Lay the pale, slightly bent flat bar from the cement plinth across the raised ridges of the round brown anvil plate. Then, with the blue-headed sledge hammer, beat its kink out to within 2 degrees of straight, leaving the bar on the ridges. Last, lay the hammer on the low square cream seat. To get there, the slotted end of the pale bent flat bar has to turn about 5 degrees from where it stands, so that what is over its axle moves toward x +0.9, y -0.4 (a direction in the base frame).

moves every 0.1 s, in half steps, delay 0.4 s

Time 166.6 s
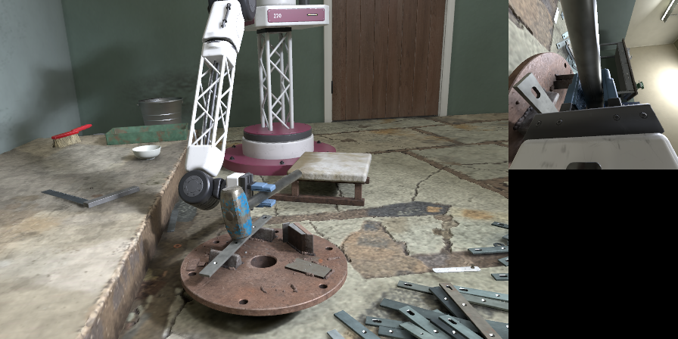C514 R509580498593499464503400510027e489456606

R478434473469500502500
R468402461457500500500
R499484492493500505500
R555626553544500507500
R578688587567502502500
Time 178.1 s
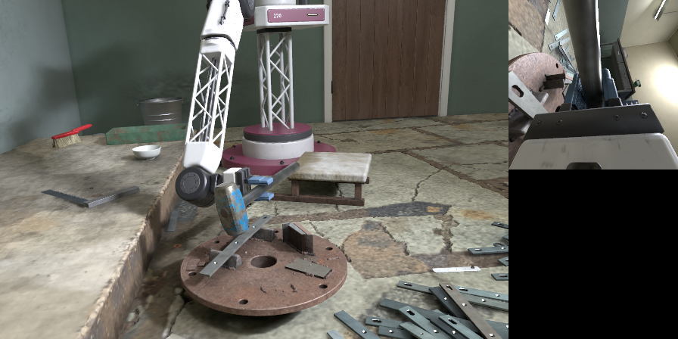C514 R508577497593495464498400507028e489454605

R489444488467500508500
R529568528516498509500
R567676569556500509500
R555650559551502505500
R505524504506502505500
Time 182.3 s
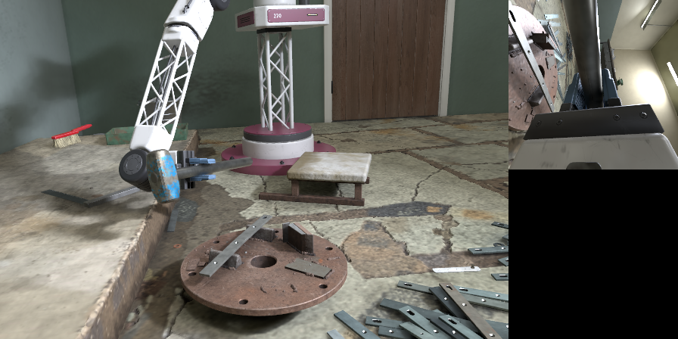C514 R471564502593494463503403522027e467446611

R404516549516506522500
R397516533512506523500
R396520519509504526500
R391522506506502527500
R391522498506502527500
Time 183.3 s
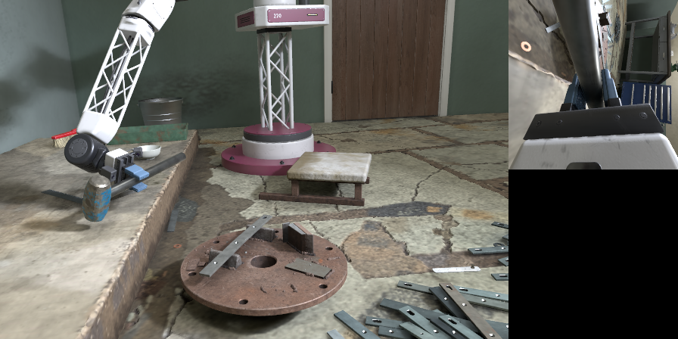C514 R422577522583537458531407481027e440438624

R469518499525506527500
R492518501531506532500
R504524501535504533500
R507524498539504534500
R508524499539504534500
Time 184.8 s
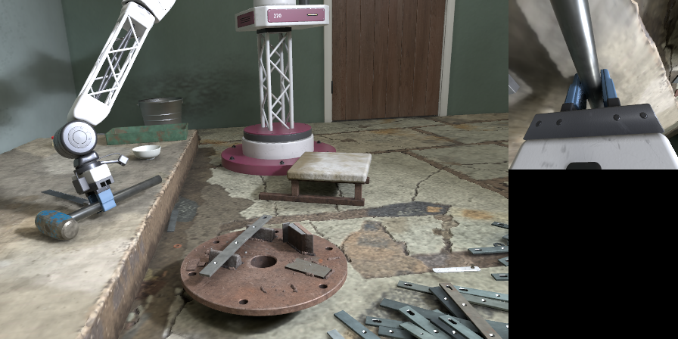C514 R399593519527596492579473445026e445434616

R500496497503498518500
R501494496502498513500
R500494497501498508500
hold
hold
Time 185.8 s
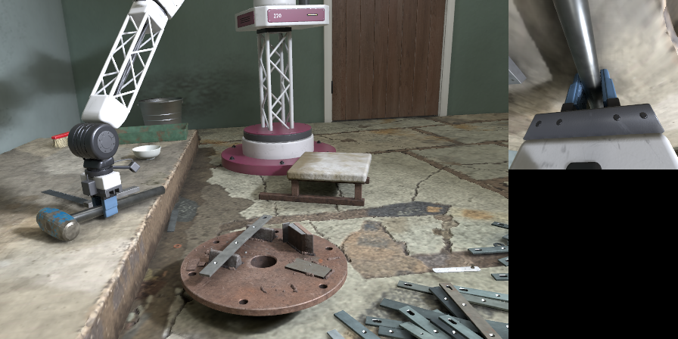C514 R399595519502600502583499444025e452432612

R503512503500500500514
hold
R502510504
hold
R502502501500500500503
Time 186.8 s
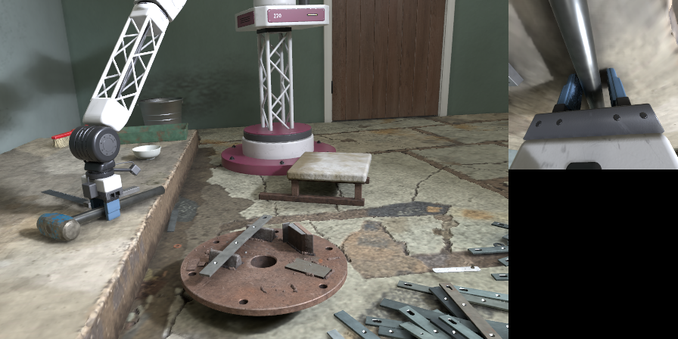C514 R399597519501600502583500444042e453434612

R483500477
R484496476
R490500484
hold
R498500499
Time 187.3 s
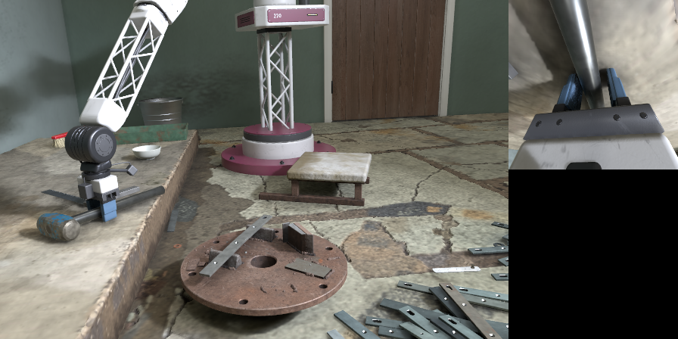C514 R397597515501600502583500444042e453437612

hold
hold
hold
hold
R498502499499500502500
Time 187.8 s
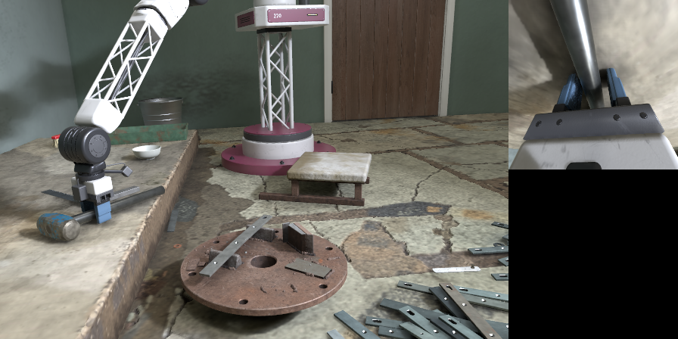C514 R395596513501600502583500444042e453442613

R497504497495498503497
R497504497495498503500
R497502497495500503500
R500500497496500502500
hold
R500500500
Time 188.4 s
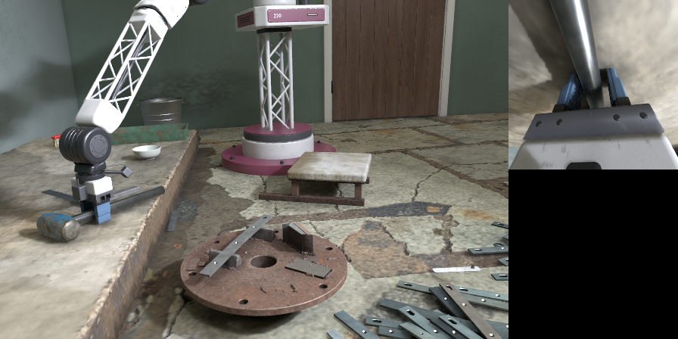C514 R394597512499600500583500444042e453442613

R500500500500500500461
R500500500
hold
hold
R500498500
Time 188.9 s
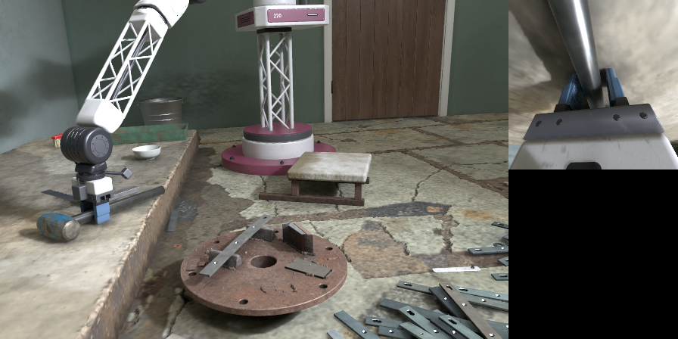C514 R394597512498600497583500444033e453441613

R500490500501500498500
R500478500504500498500
R500470500505500497500
R498466496
R495470493
R495462493496500502500
R497468495
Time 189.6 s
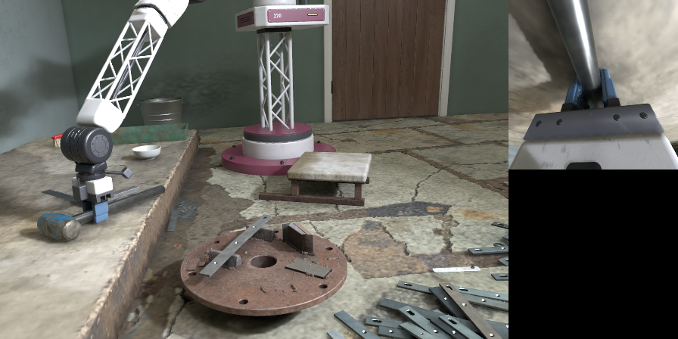C514 R395596512499600499583500444025e453441613

hold
hold
R503482497493500499500
R507476495488500495500
R512472495485500487500
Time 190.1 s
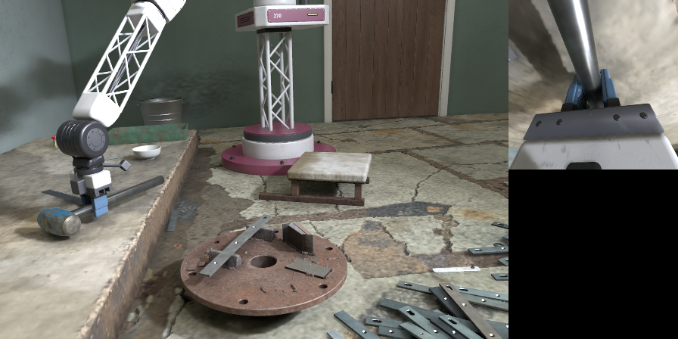C514 R395592512502600502583500444025e452437612

R518468497484502478500
R523462498481504473500
R525460498478504470500
R527458497479502469500
R527460500479502469500
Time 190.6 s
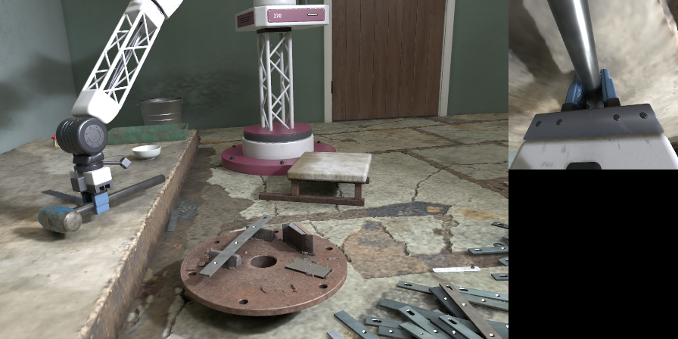C514 R397590512508600497583492445025e451434612

R528458498478504468500
R532458496476504466500
R549466492476500466500
R567472487475498471500
R589478480474498472500
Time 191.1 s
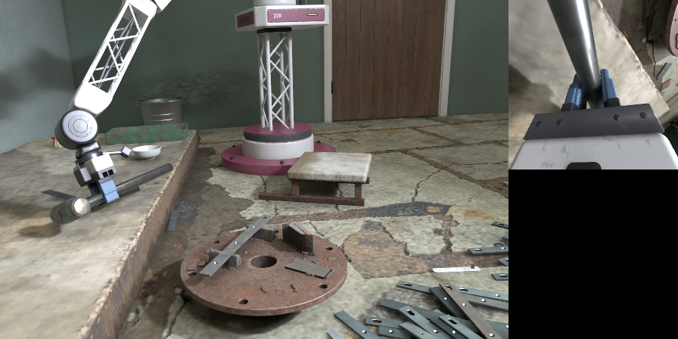C514 R405584512535592483576462447025e446428614

R603486479474498472500
R612492478474496472500
R613492476475494473500
R613490476474494475500
R613490476474494475500
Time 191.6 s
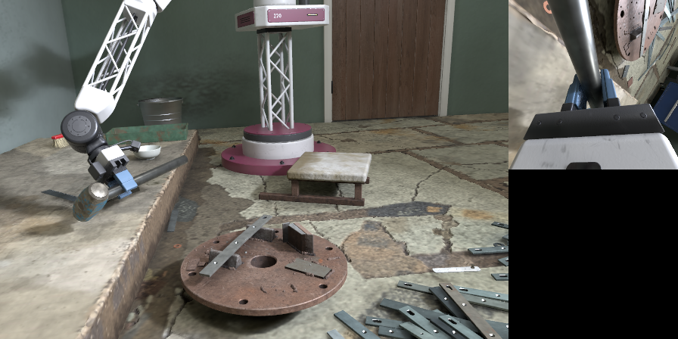C514 R421578509560573467560432458025e447426615

R610490477474496472500
R612490478474496472500
R612490478475494473500
R613488476474494475500
R612492478473494474500
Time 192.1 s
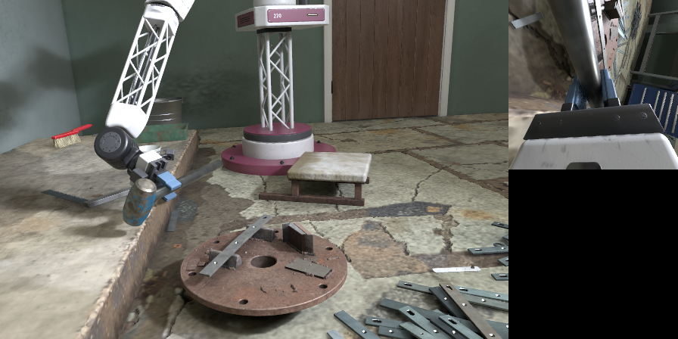C514 R451578502577548458543413477025e459433612

R609492478475494473500
R598492482478494476500
R583490484480496480500
R560492489483498486500
R542492491488498490500
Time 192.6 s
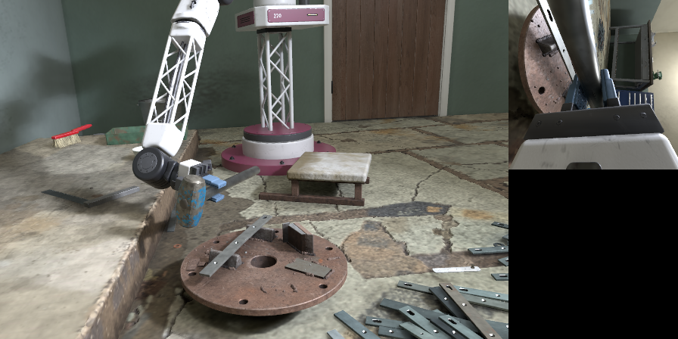C514 R481577496587519455520402499025e474445609

R520492496
hold
hold
hold
R481446476475500505500
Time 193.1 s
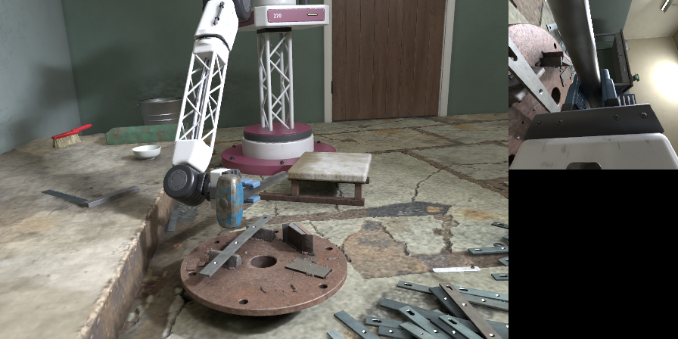C514 R500577492590498456504401512025e486456608

R472420462464500505500
R504496493497502503500
R559624554548500494500
R584684589567502490500
R538582541525502498500
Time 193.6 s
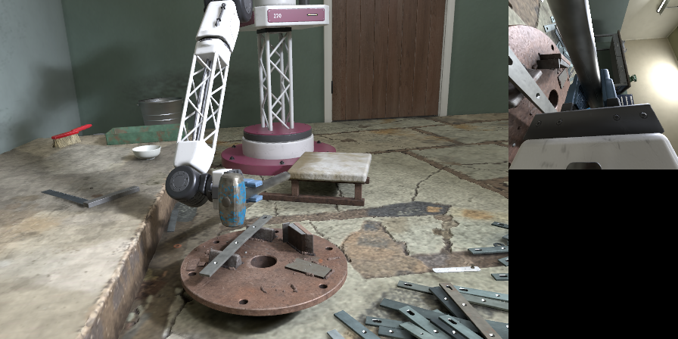C514 R500575491590496457503401517025e486456608

R488476495493500502500
R464428471483500498500
R467436471486500498500
R483460486490498499500
R495474493
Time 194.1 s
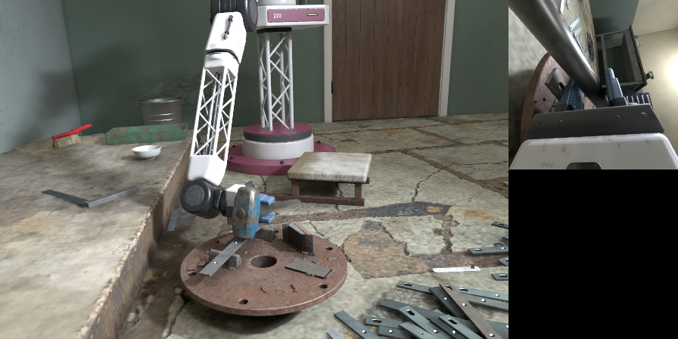C514 R508591497590503456503400500037e490464610

R500486497497500500500
hold
R500492500494500500500
hold
R501492498493500502500
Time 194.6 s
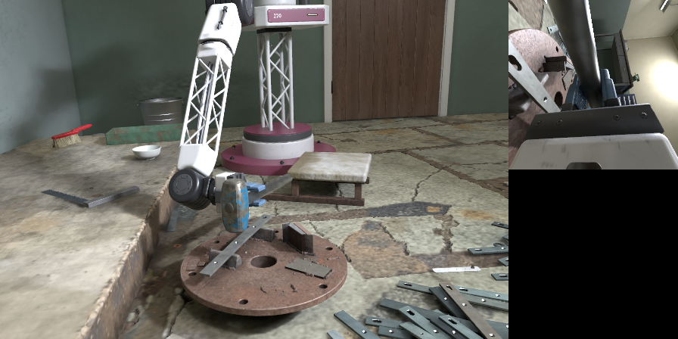C514 R503579492590498456503401511025e487458608

R500492497495500503500
hold
hold
R476438479473500503500
R461406469462500504500
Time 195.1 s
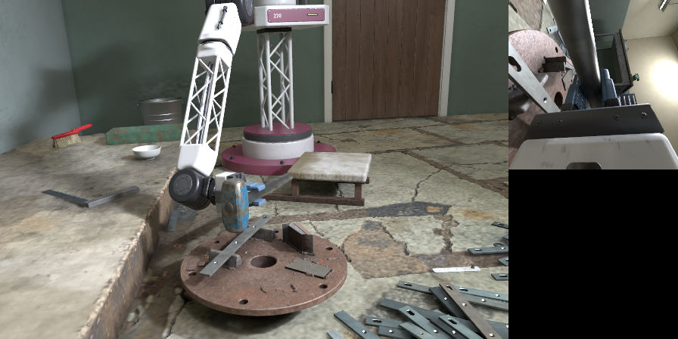C514 R503579493590497456502401511025e487459608

R495484496497502503500
R556622557549502495500
R584684589567502490500
R535574539523502498500
R485470493493498499500
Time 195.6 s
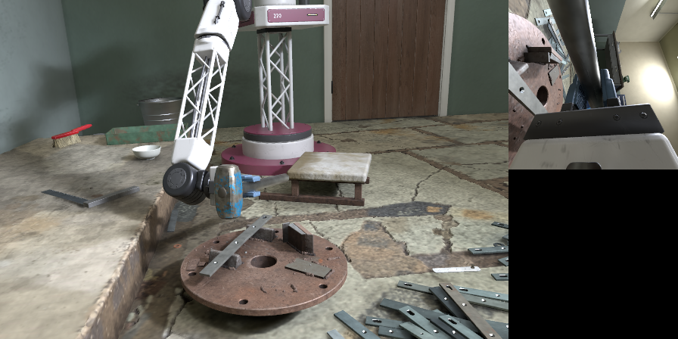C514 R500573490590494456504402520025e485454607

R462426470483498498500
R468432470484498500500
R485462487490500502500
hold
R500490497497500500500
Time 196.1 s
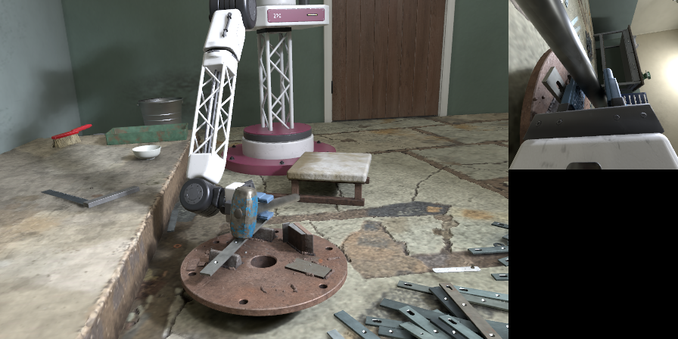C514 R507587497589501455503400504029e489461609

hold
hold
R498490499493500502500
R495482496489500504500
R476438479472500505500
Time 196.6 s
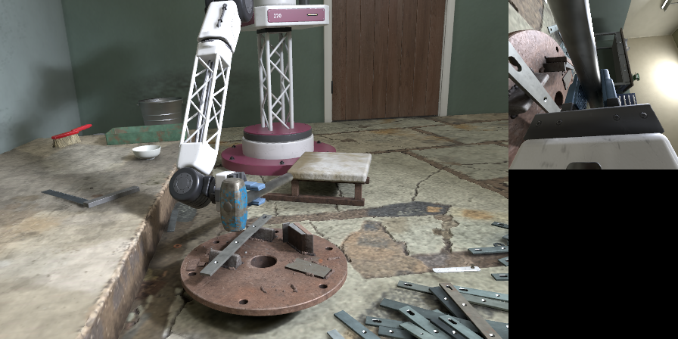C514 R503579493590498455503401510025e487457608

R462408467461498506500
R499494502497500503500
R558622556546500495500
R587686589569502491500
R537576537523502498500
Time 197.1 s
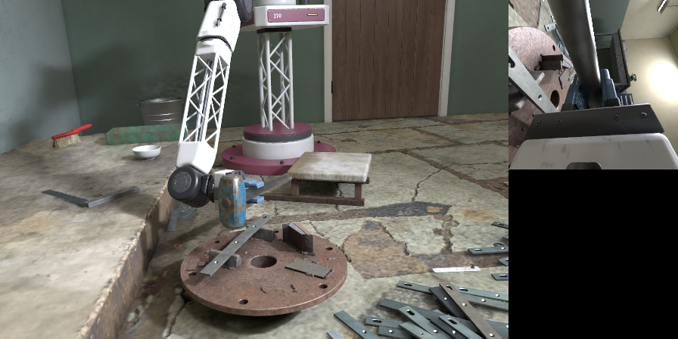C514 R501575492590496456504402517025e486455608

R484468488492500501500
R461424469482500500500
R468432472483500501500
R484468488494500498500
R494478492
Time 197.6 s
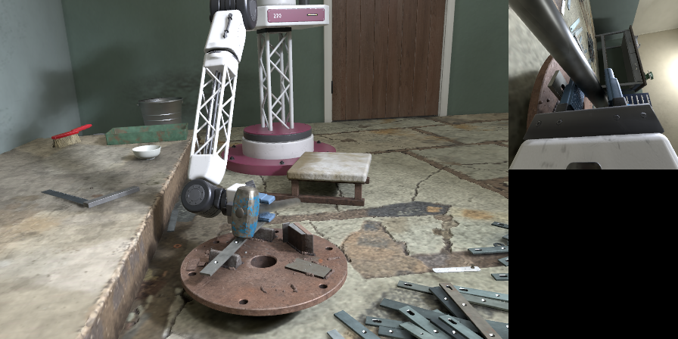C514 R509591499589503455504400501036e490463609

hold
hold
hold
R477440480471498506500
R465406467458498509500
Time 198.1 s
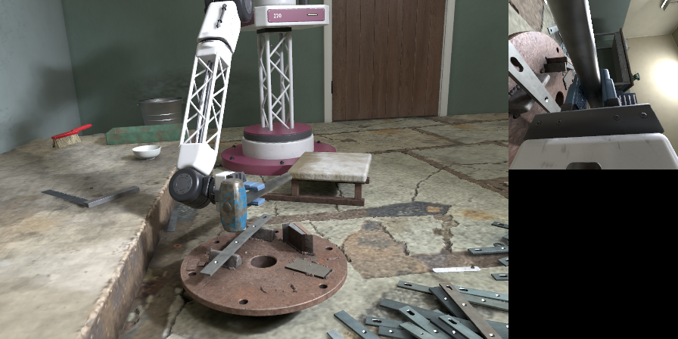C514 R502579494590498455503401510025e487457608

R498484493492500503500
R556620554544502496500
R584690589569502491500
R538582538525502498500
R495494493510500498500
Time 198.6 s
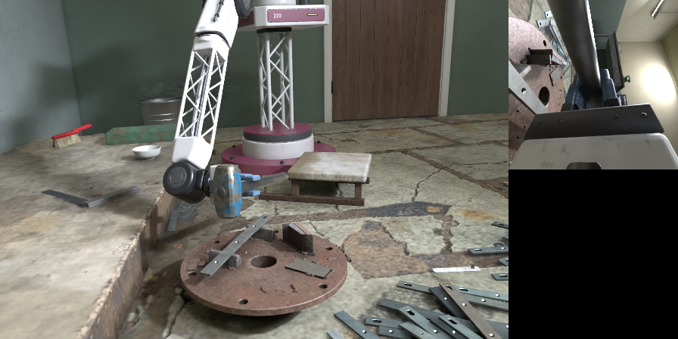C514 R499569490590494457505403523025e485452607

hold
R505504507
hold
R502504504504498498500
R498488499501498498500
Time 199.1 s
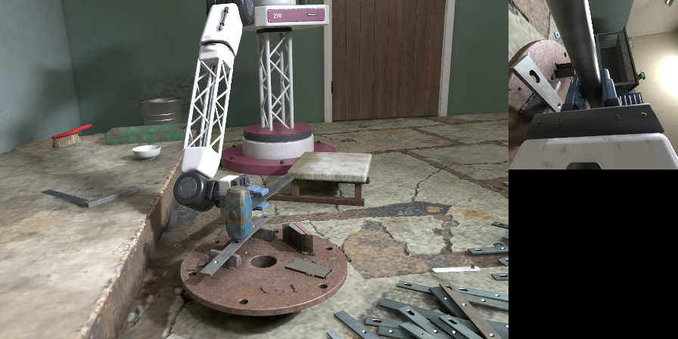C514 R505584496590500456501400502025e488459608

R489466491492498501500
R483448483482500503500
R486454483
hold
hold
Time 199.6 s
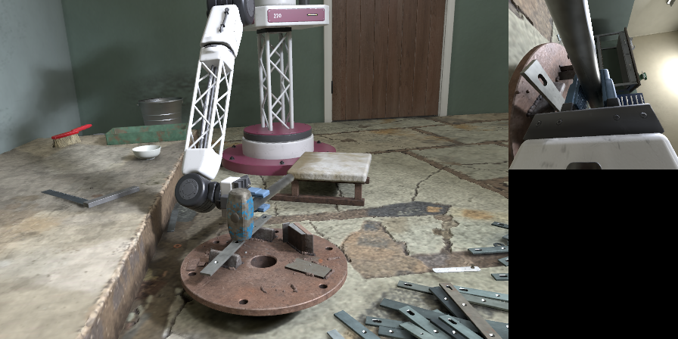C514 R505584497590500456502400503025e488459608

R500492497492500503500
R498490496
R498492499493500502500
R498492499
R482454484479502503500
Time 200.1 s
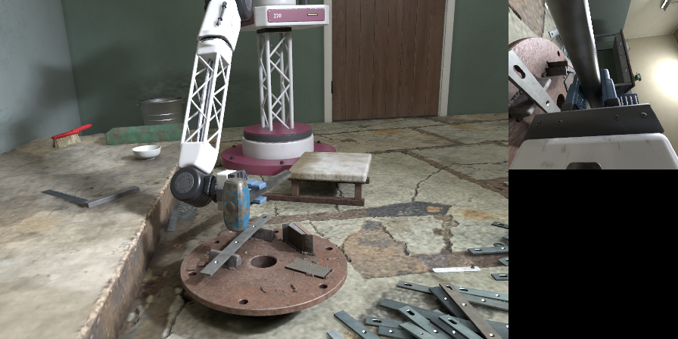C514 R503579495590498456502400508025e487455607

R461408463461502506500
R483462483485502502500
R542588537535500496500
R587688586569500491500
R555614556
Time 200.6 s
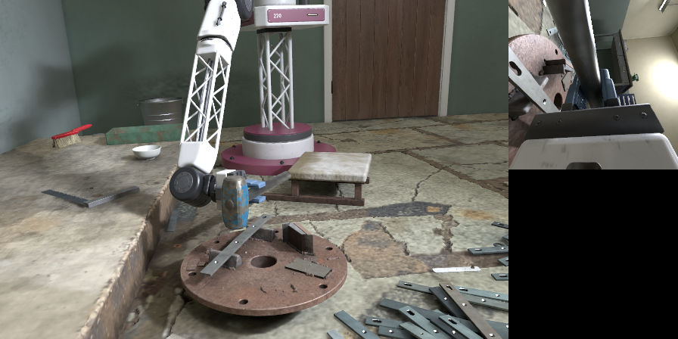C514 R502576494590496456503401514025e486454607

R496492499496500502500
R464432474483500498500
R462426470480500499500
R479456484490500499500
R491474492493500502500
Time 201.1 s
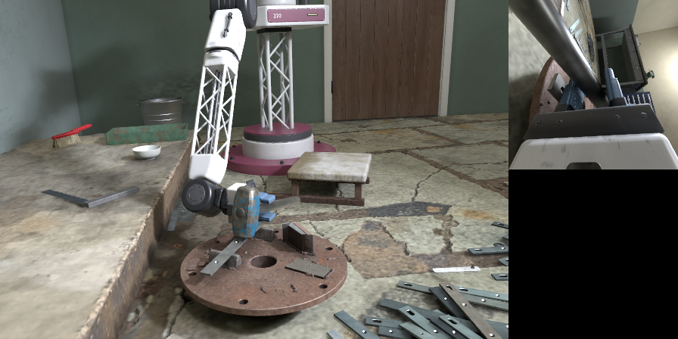C514 R509591500589503455502400498037e490462609

hold
hold
hold
R474434472469498505500
R460402460458498506500
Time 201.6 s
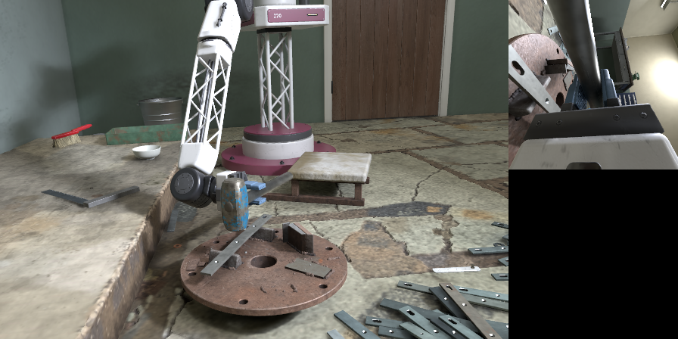C514 R503579495589498455503401510025e487455608

R494480489492500503500
R556618551545502497500
R584686586569502491500
R538580538525502498500
R487472491492500501500
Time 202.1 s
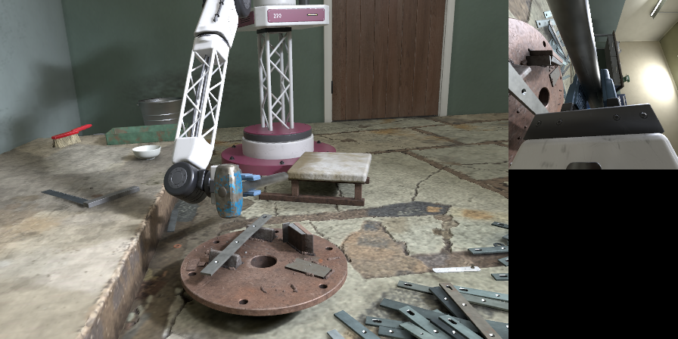C514 R499569491590493456504403524025e485452607

R462426470482500500500
R465430470482500500500
R482464487
R494476492494500500500
hold
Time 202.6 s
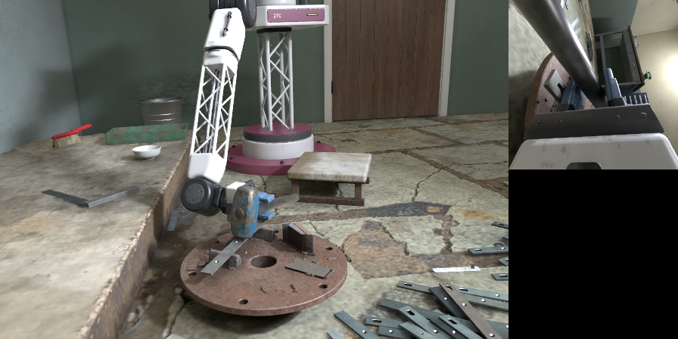C514 R507587498589501455503400504030e489460609

hold
R498492499
R487468491485500502500
R465416473464500505500
R472430478472500505500
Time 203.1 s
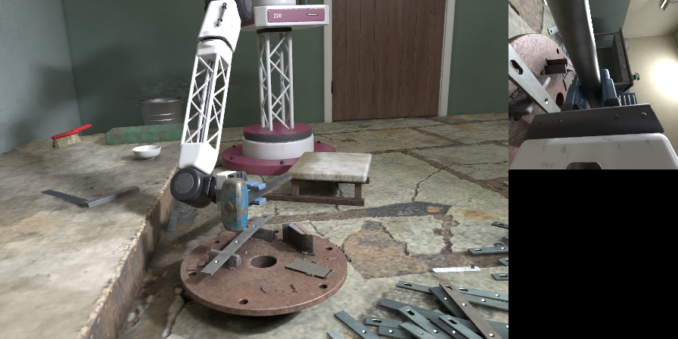C514 R503579494589498455503401510025e487456608

R523540520517500499500
R573660571561500494500
R572656573555502495500
R515530513505502504500
R475450481479500503500
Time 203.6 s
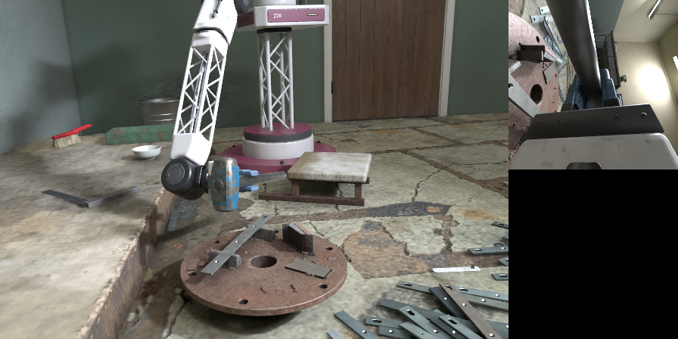C514 R498568490589493456505403524025e485450607

R461424469475498502500
R473440476482498500500
R488466490
hold
R500494500
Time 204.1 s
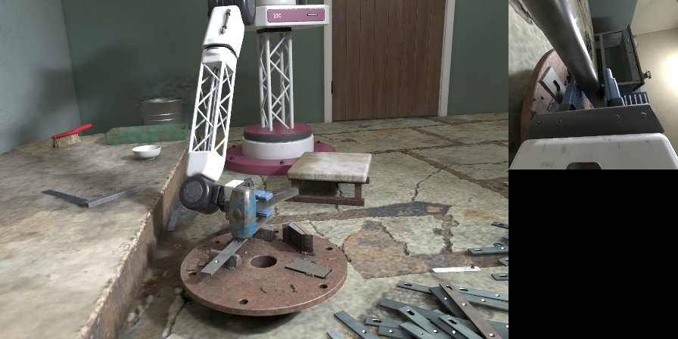C514 R506586498589501455503400504027e489458608

R500492497495500503500
hold
R500492500493500502500
hold
R498488499493500502500
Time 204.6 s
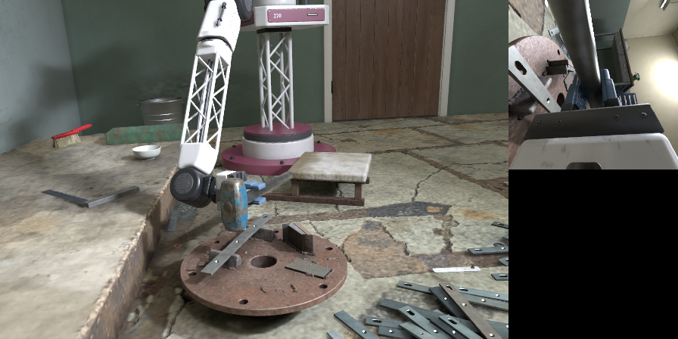C514 R503579495590498456502400509025e487455608

R482448481476500503500
R464404466459500504500
R492466488487500502500
R547594541537500497500
R588688585569502494500
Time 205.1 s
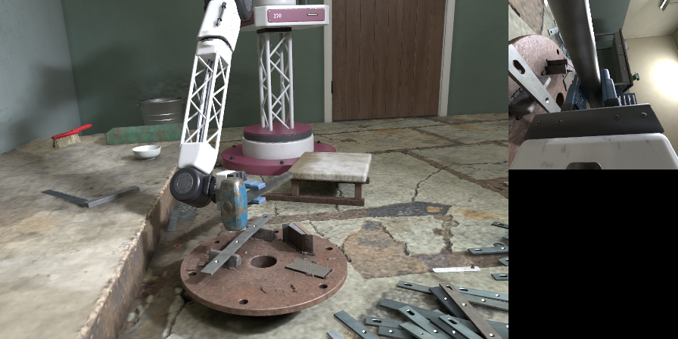C514 R503579495590498456502401510025e487455607

R552610550535504499500
R494490495493500502500
R461430474482500500500
R462432470483500498500
R479454484490500499500
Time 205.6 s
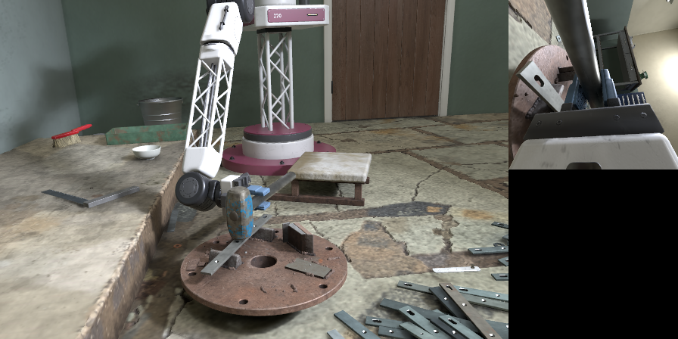C514 R508588499589502455501400499032e489459608

hold
R498484496
hold
R500490497492500503500
hold
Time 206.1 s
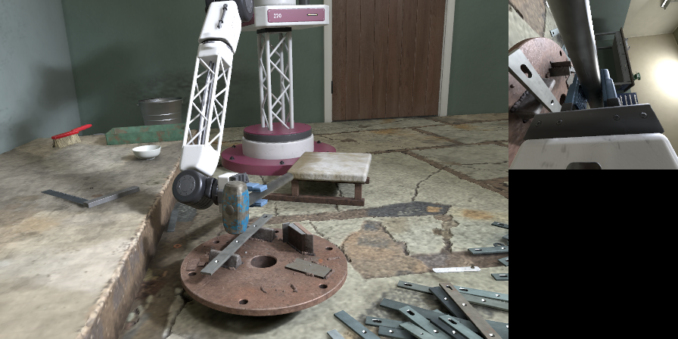C514 R504580496589498455502401510025e487456608

hold
hold
R500492500493500502500
hold
hold
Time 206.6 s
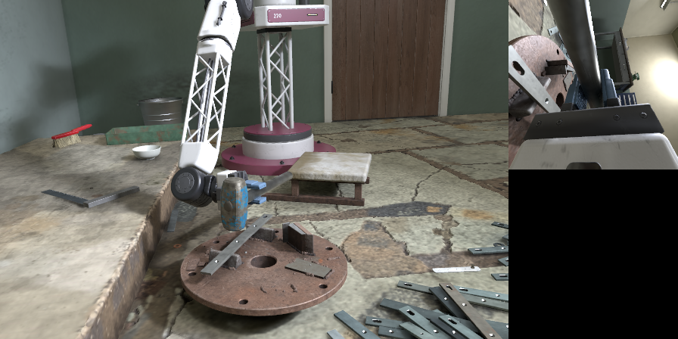C514 R503579495589498455503401510025e487455607

hold
R477436477472498505500
R462404467459498504500
R497484495495500503500
R558626556547500498500
R585686585568502492500
R536576534521502500500
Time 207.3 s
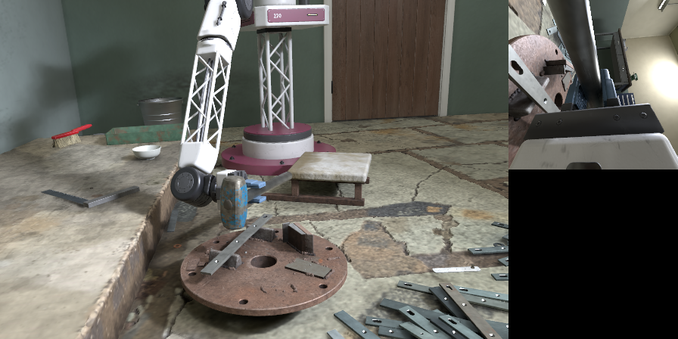C514 R503578495589497455502401512025e486454607

R498488493506498500500
R508508509
hold
hold
hold
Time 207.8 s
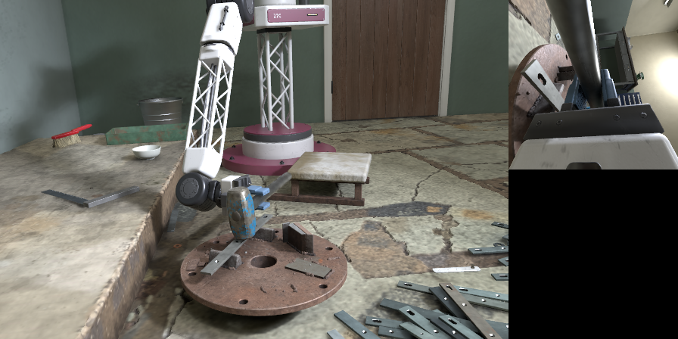C514 R505583497589499455502400506025e488457608

R491474492487502502500
R482452484478502504500
R482452481479502506500
R494476492489498504500
hold
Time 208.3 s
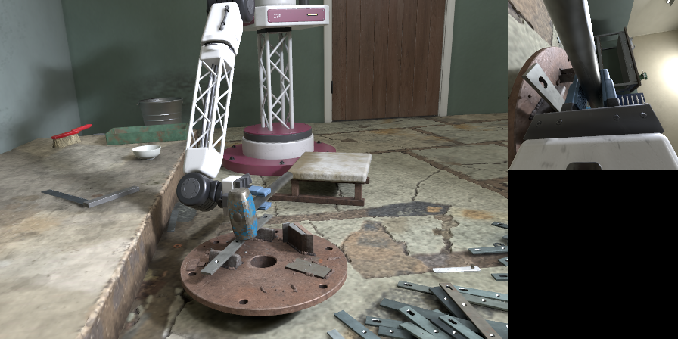C514 R506584498590500456501400503025e488457608

hold
R498490496493502502500
R500490497
hold
R486462485485500505500
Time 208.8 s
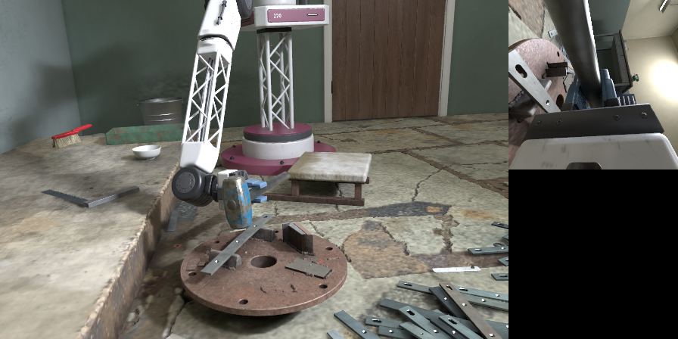C514 R504579497590498456503401511025e487454607

R462414464465502510500
R475444473479502509500
R532566525530502502500
R585684579571504495500
R561634561544506498500
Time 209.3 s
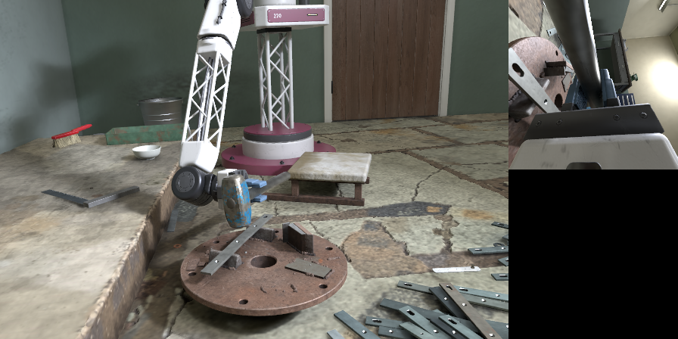C514 R503577496589497455503401513025e487453607

R500502503495502503500
R464434474479500500500
R462424470477498499500
R478458483
R489472491
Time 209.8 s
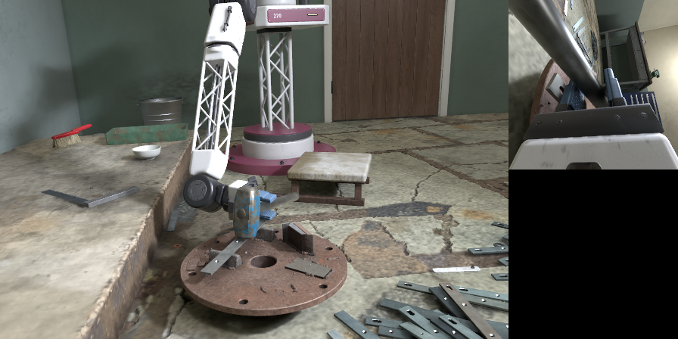C514 R510591500588508454506400495037e490457608

R498484499497500500500
hold
R500492497493500502500
hold
hold
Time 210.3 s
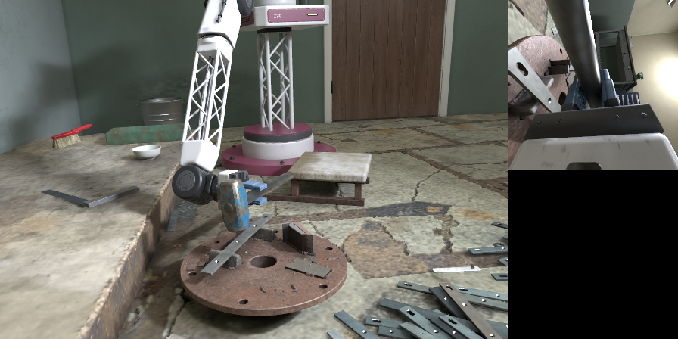C514 R504579495589502454505400507025e487452607

R475438481471498506500
R461404469457498507500
R495482493490500505500
R556620551545502497500
R585690585568504492500
